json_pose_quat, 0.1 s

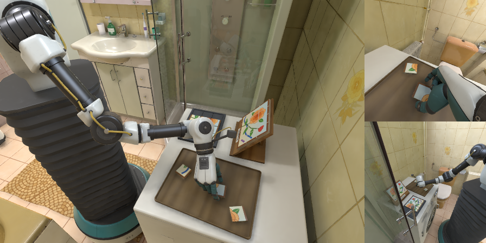R 381 -611 27, 27 -28 -92, -71 -71 0, 39, tips 15 10 124, 15 84 125, 7 44 74, -10 40 66, -21 39 60. Base. Camera 108 -892 674, 34 67 -66, 88 -48 -4
{"arm": {"position": [0.381, -0.611, 0.027], "rotation": [0.079, 0.905, -0.376, 0.184], "gripper": 0.039, "thumb": [0.015, 0.010, 0.124], "index": [0.015, 0.084, 0.125], "middle": [0.007, 0.044, 0.074], "ring": [-0.010, 0.040, 0.066], "little": [-0.021, 0.039, 0.060]}, "base": [0.000, 0.000, 0.000]}

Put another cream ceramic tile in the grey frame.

{"arm": {"position": [0.381, -0.610, 0.018]}}
